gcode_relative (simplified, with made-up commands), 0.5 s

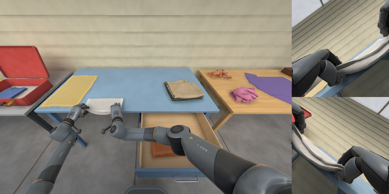R 611 229 844, 73 18 -66, 64 16 75, 17, tips 17 27 124, 25 61 125, 6 60 125, -14 60 121. L 609 450 843, 76 -10 -64, -64 8 -77, 16, tips 17 -27 124, 25 -59 125, 6 -61 125, -14 -60 121. Base. Head 0 43. Camera 133 0 1417, 73 0 -68, 0 -100 0

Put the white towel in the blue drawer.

T1 G91 G1 X-3.3 Y-0.7 Z-3.9 A0.0 B0.0 C0.0 S0.0
T1 M100 (thumb) -0.1 8.8 -0.6
T1 M100 (index) -0.7 -9.4 -0.5
T1 M100 (middle) 0.0 -8.5 -0.4
T1 M100 (ring) 0.9 -10.0 0.0
T2 G91 G1 X-2.8 Y0.3 Z-2.6 A0.0 B0.0 C0.0 S0.0
T2 M100 (thumb) 0.0 -2.9 -0.2
T2 M100 (index) -1.5 9.2 -0.8
T2 M100 (middle) 0.0 8.7 0.1
T2 M100 (ring) 0.8 9.1 -0.7
